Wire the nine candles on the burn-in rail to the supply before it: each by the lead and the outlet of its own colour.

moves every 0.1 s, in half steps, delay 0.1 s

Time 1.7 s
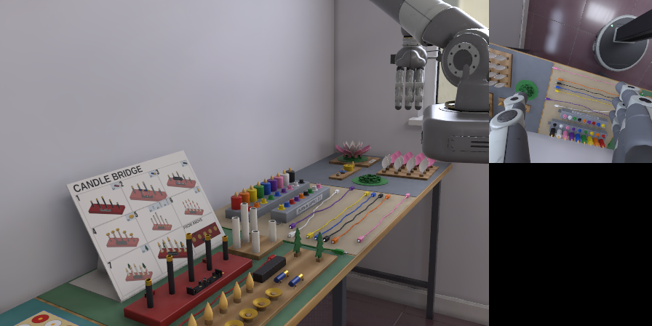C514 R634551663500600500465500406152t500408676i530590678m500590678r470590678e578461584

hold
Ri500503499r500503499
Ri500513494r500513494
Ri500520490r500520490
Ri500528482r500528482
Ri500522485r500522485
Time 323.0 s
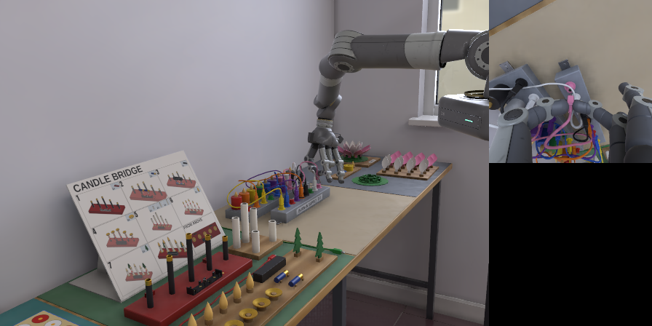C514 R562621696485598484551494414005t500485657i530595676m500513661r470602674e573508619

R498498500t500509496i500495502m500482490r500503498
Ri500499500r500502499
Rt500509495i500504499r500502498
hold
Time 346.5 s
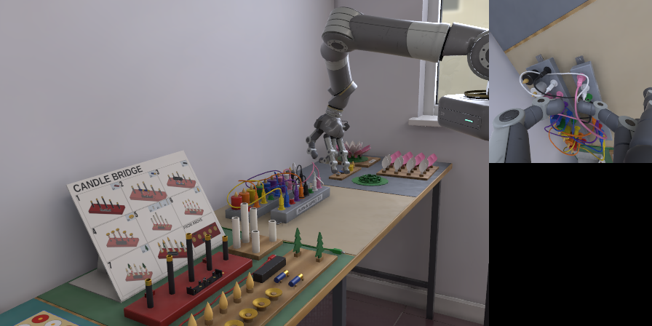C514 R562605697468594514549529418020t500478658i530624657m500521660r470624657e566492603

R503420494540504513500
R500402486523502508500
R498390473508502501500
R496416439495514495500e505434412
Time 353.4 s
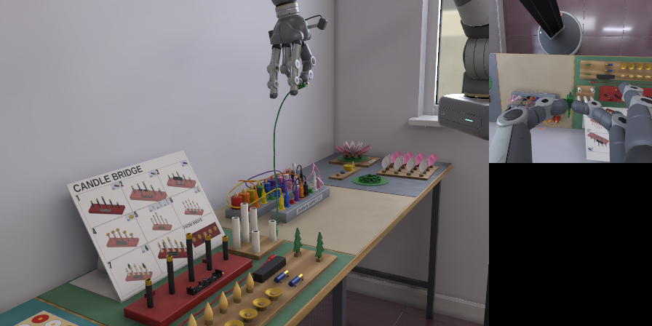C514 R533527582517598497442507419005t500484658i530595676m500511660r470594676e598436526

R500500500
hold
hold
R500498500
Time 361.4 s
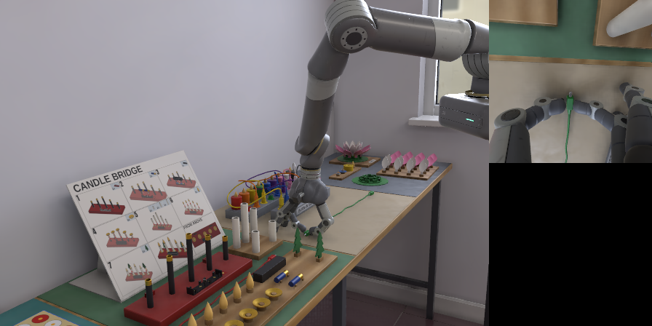C514 R539640602494600505418493557012t500480659i530596676m500515659r470595676e556492541

hold
R499516504t500507499i500528482m500497501r500529481
R501518508t500508499i500528481m500496501
R501516508r500525483
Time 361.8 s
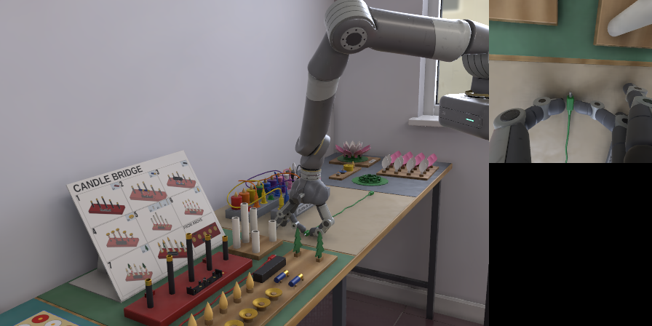C514 R539641602495600504418493557011t500481658i530610669m500515660r470608669e556492542

Rt500501500m500499499
Rt500501499i500503497m500496497r500500501
Rt500502499i500499501m500493496r500494505
R501502504t500503499i500495504r500493506
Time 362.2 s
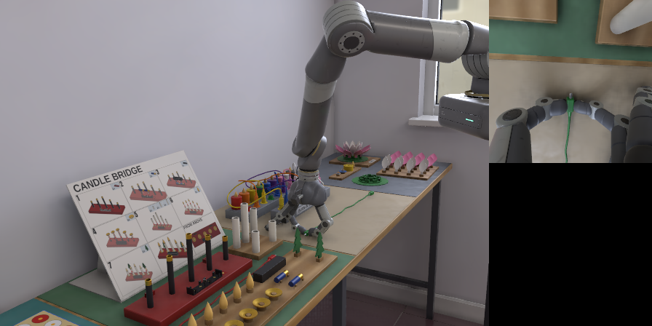C514 R539642602498600502418497556008t500483656i530619662m500514659r470624658e555494543

R501494504500498500500i500493505r500491508
R502484502498488502500t500504499i500493505r500490508
R502474500497474504500i500495503m500493497r500491506
R499458504497460506500i500499501r500494504
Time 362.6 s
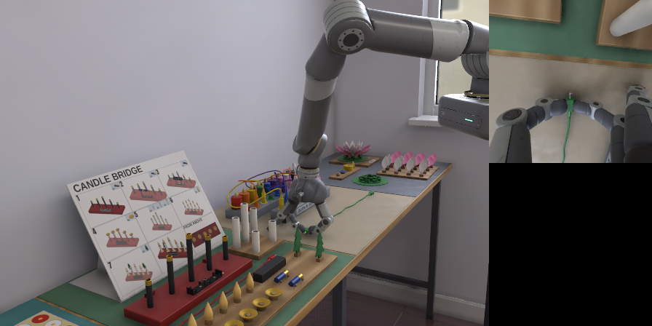C514 R539640603496600501414496551008t500483657i530608670m500514659r470613667e556492543

R497448506494448509500e509460508
R496452511494442509500i500503498r500494504e506472513
R492462521492442509500
R484474532491442507500
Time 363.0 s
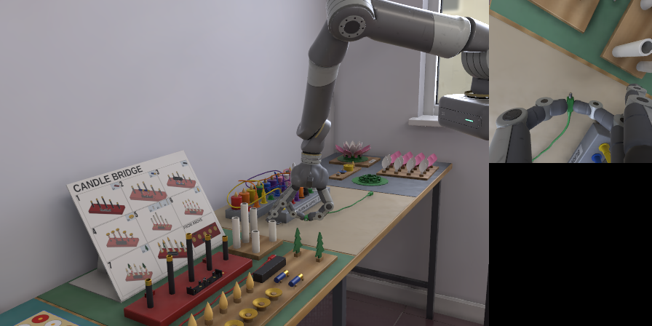C514 R539629604490599495401491513007t500483657i530607671m500514660r470607671e557485545

R482484546491442507500
R479494551491442507500r500500499
R476500555491442507500
R476500557491442505500r500499500
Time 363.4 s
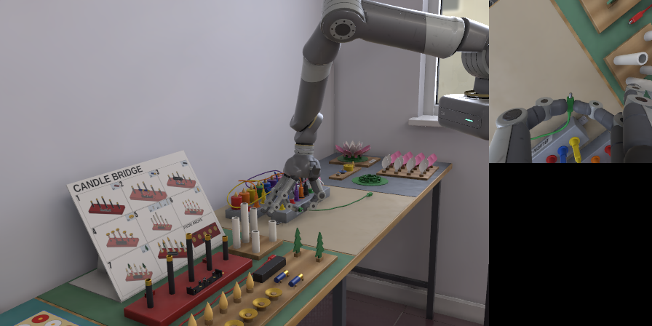C514 R534626614490598484406485469007t500483657i530605672m500514660r470603673e556486557

R478502555489444502500r500495502e495540564
R480508545491454503500r500494503
R484516532493468503500
R489522518496484501500r500495502
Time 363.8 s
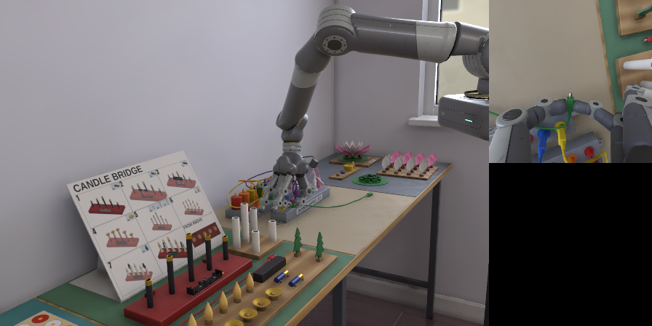C514 R530628625496597474425480437007t500483657i530605672m500514660r470599675e555494571

R494524511
R497516506
R498504502502500502500
hold
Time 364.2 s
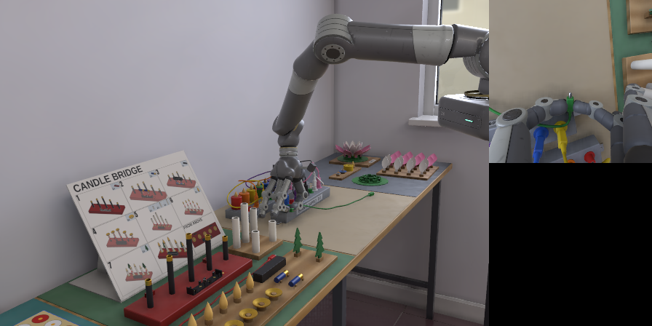C514 R528631627497596473428479434007t500483657i530605672m500514660r470594676e555499576

hold
hold
R500508500495500493500
R500516500488498488500
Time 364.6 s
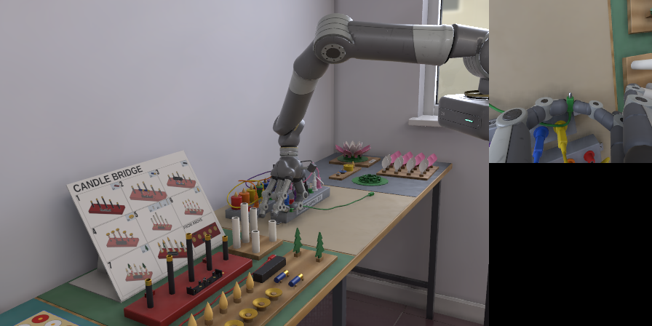C514 R529632627497596473428479434007t500483657i530605672m500514660r470594676e555499576

R500524502484496485500
R500526502482494485500
R500524502484496487500
R500518502488498490500
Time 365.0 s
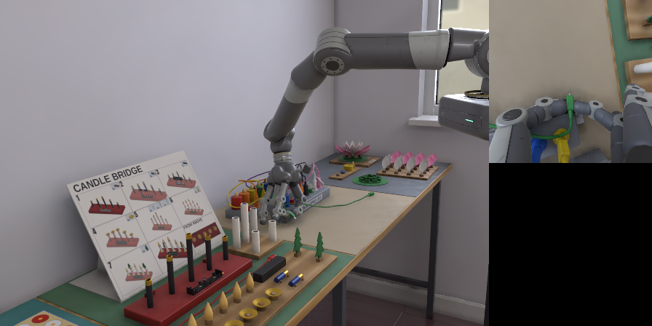C514 R529636627509592462428480434007t500483657i530605672m500514659r470594676e556507584

hold
hold
R500506500498500500500
hold
